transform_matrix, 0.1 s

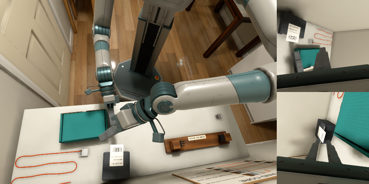R 688 -17 110, 79 46 -41, -35 -20 -91, 28. L 743 -34 267, 49 -51 -71, 49 -51 71, 0. Base. Camera 780 21 782, -43 2 -90, -27 95 15
right matrix: 0.502 -0.353 0.790 0.688 -0.865 -0.204 0.458 -0.017 -0.001 -0.913 -0.408 0.110; gripper: 0.028
left matrix: 0.725 0.487 0.487 0.743 0.688 -0.512 -0.514 -0.034 -0.001 0.708 -0.706 0.267; gripper: 0.000
base: 0.000 0.000 0.000

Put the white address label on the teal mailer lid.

right matrix: 0.502 -0.353 0.790 0.703 -0.865 -0.204 0.458 -0.008 -0.001 -0.913 -0.408 0.101
left matrix: 0.726 0.487 0.487 0.743 0.688 -0.512 -0.514 -0.034 -0.001 0.708 -0.707 0.267
